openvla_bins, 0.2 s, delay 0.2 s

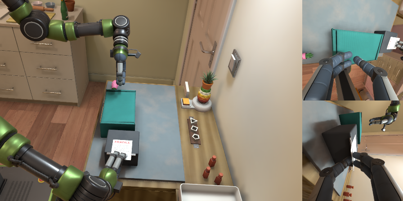R -105 198 825, 24 -43 87, 9 -88 -46, 0, tips 0 -8 146, 12 8 147, -12 8 147. L -130 -82 1038, -3 96 27, 6 27 -96, 2, tips 0 10 146, 12 -9 147, -12 -9 146. Base. Camera 1624, 8 -77 -63

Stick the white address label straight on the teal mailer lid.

128 128 128 128 128 128 0 128 131 126 128 125 127 128 126 127 128 128 128 128 128 128 5 128 128 128 128 128 128 128 128 128 128 128 128
